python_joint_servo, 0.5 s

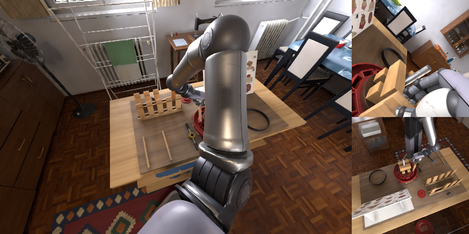R joints 147 32 -17 105 113 76 -30, 320 -462 203, -16 -16 -97, -70 -68 23, 4, tips 13 30 104, 20 47 105, 5 47 105, -8 30 54. Torso joints 819. Base. Head -46 53. Camera 103 -56 684, 42 -43 -80, -72 -70 0
arm.servo_j([2.574, 0.552, -0.290, 1.834, 1.974, 1.321, -0.516])
arm.gripper.move(0.004)
arm.move_thumb(0.013, 0.030, 0.104)
arm.move_index(0.020, 0.047, 0.105)
arm.move_middle(0.005, 0.047, 0.105)
arm.move_ring(-0.008, 0.030, 0.054)
torso.move(0.819)
base.move(0.000, 0.000, 0.000)
head.move(-0.798, 0.925)

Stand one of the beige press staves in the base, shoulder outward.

arm.servo_j([2.660, 0.582, -0.347, 1.897, 1.936, 1.245, -0.492])
arm.gripper.move(0.000)
arm.move_thumb(0.014, 0.043, 0.100)
arm.move_index(0.018, 0.041, 0.103)
arm.move_middle(0.005, 0.041, 0.102)
arm.move_ring(-0.008, 0.030, 0.053)
